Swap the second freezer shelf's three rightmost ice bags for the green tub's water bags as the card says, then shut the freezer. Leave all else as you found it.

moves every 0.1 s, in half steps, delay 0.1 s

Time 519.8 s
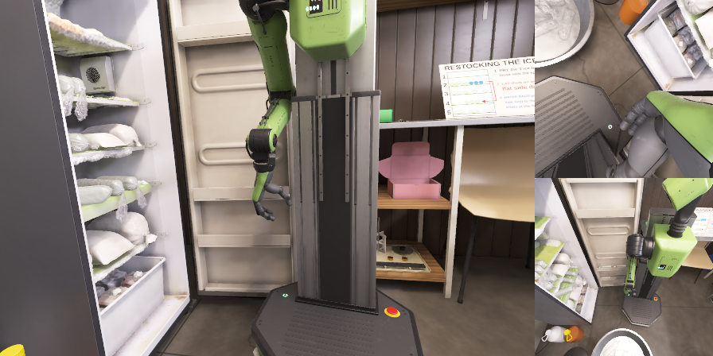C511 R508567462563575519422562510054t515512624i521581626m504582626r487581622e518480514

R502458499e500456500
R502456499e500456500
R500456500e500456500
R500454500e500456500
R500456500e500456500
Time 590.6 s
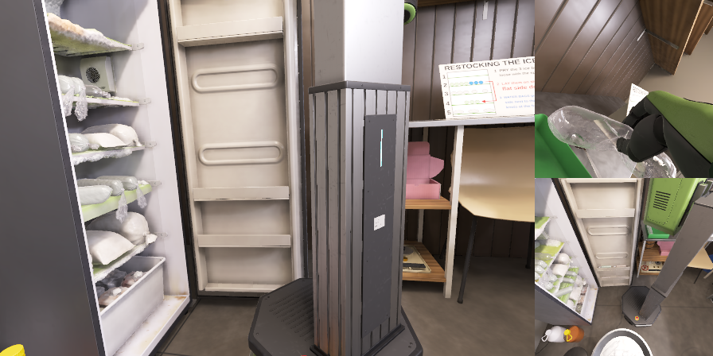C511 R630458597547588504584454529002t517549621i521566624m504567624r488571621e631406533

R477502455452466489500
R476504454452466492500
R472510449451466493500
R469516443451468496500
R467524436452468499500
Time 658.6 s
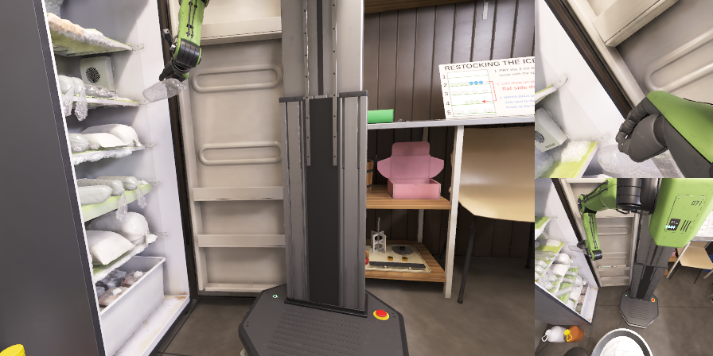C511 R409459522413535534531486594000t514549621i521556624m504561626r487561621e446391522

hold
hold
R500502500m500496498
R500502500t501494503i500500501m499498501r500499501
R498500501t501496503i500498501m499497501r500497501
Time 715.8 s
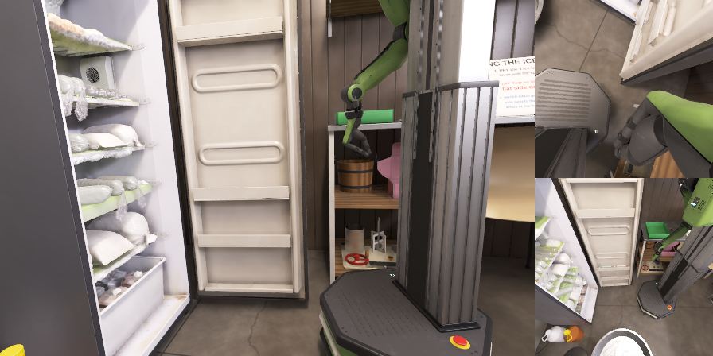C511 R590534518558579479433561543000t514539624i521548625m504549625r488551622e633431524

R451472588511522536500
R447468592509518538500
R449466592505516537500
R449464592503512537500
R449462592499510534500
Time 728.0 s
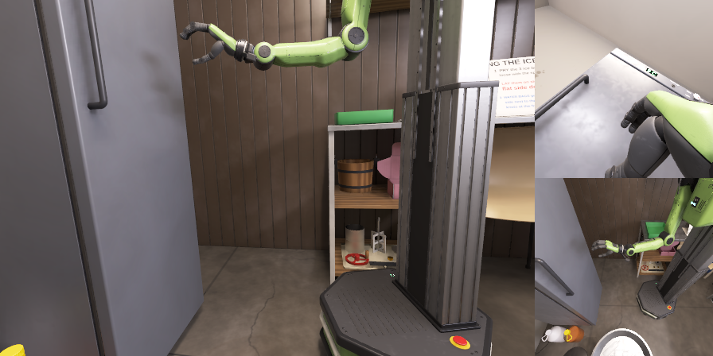C511 R447445482406534502466406490062t515508625i521586626m504585625r487586622e572444496

hold
hold
hold
hold
hold
hold
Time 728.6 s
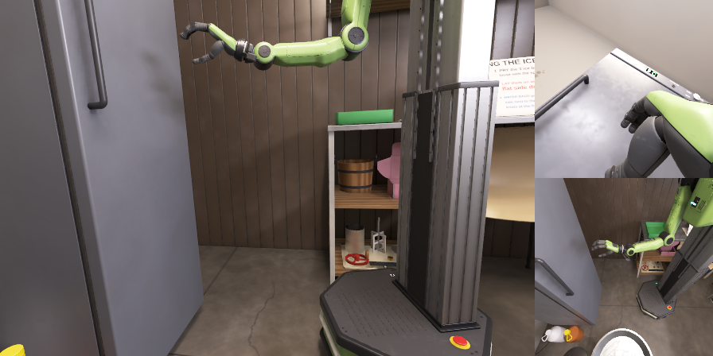C511 R447445482406534502466406490062t515508625i521586626m504585625r487586622e572444496

hold
hold
hold
hold
hold
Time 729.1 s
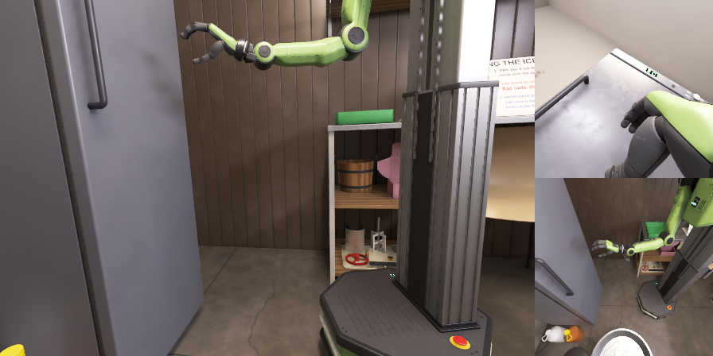C511 R447445482406534502466406490062t515508625i521586626m504585625r487586622e572444496

done
